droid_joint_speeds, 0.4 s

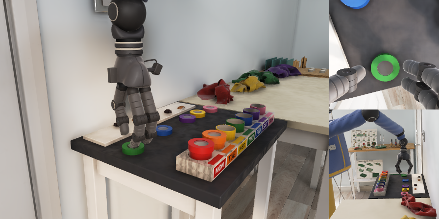R joints 111 -8 -114 92 -62 21 7, 659 273 46, -1 -1 -100, -100 -5 1, 57, tips 0 -41 176, 15 39 178, -15 39 178. Torso joints 567. Camera 122 525 274, 81 -51 -28, -53 -85 1

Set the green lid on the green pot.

[0.00, 0.00, -0.01, 0.00, 0.01, 0.00, 0.00, 0.63, 0.000, 0.000, 0.000, 0.000, 0.000, 0.000, 0.000, 0.000, 0.000, -0.003]
